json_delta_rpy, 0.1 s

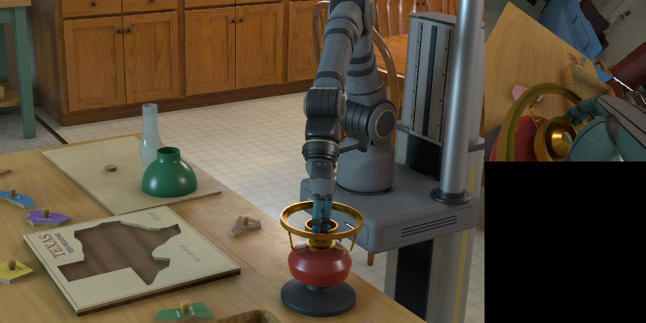R 408 326 143, 0 -3 -100, 62 78 -2, 64, tips 13 1 105, 18 78 105, 4 78 106. Base. Camera 1151 1360 720, -46 -82 -34, -87 49 1

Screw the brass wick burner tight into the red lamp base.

{"arm": {"rotation": {"roll": 0.6, "pitch": 0.2, "yaw": 10.8}}}
